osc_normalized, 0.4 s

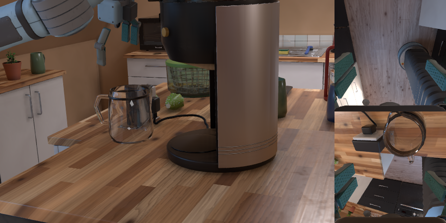R 332 -426 212, 30 25 -92, -95 8 -29, 117. L 522 387 181, 0 0 -100, 0 -100 0, 120. Camera -640 -1006 356, 88 41 -25, 41 -91 -4

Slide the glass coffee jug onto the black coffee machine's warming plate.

[-0.070, 0.105, -0.058, -0.351, 0.137, 0.221, -0.47, 0.000, 0.000, 0.000, 0.000, 0.000, 0.000, -1.00]
